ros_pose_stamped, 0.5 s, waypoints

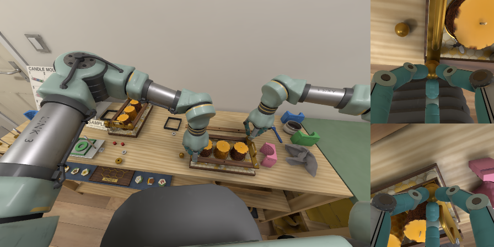R 455 -338 102, 0 0 -100, -90 -43 -1, 11, tips 0 -14 146, 12 6 146, -11 7 146. L 373 -61 101, 0 1 -100, 39 -92 0, 12, tips 0 14 145, 12 -8 145, -12 -7 145. Base. Head -4 45. Camera 106 -7 552, 70 -4 -71, -6 -100 0
right_pose: {position: {x: 0.4552, y: -0.3380, z: 0.1022}, orientation: {x: -0.846, y: 0.533, z: -0.001, w: 0.002}}
right_gripper: {position: 0.0109}
right_thumb: {thumb_x: 0.0000, thumb_y: -0.0135, thumb_z: 0.1460}
right_index: {index_x: 0.0117, index_y: 0.0063, index_z: 0.1459}
right_middle: {middle_x: -0.0115, middle_y: 0.0071, middle_z: 0.1456}
left_pose: {position: {x: 0.3731, y: -0.0610, z: 0.1012}, orientation: {x: -0.980, y: -0.200, z: -0.002, w: 0.002}}
left_gripper: {position: 0.0119}
left_thumb: {thumb_x: 0.0000, thumb_y: 0.0140, thumb_z: 0.1454}
left_index: {index_x: 0.0117, index_y: -0.0080, index_z: 0.1451}
left_middle: {middle_x: -0.0119, middle_y: -0.0068, middle_z: 0.1447}
base: {forward: 0.0000, left: 0.0000, turn_left: 0.000}
head: {pan: -0.065, tilt: 0.786}

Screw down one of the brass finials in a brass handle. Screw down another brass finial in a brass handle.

right_pose: {position: {x: 0.4553, y: -0.3388, z: 0.0996}, orientation: {x: -0.355, y: 0.935, z: -0.002, w: 0.002}}
right_gripper: {position: 0.0000}
right_thumb: {thumb_x: 0.0000, thumb_y: -0.0099, thumb_z: 0.1445}
right_index: {index_x: 0.0054, index_y: 0.0033, index_z: 0.1426}
right_middle: {middle_x: -0.0073, middle_y: 0.0033, middle_z: 0.1434}
left_pose: {position: {x: 0.3733, y: -0.0607, z: 0.1000}, orientation: {x: -0.902, y: 0.431, z: 0.002, w: 0.001}}
left_gripper: {position: 0.0000}
left_thumb: {thumb_x: 0.0000, thumb_y: 0.0114, thumb_z: 0.1440}
left_index: {index_x: 0.0091, index_y: -0.0050, index_z: 0.1437}
left_middle: {middle_x: -0.0084, middle_y: -0.0056, middle_z: 0.1431}
base: {forward: 0.0000, left: 0.0002, turn_left: 0.000}
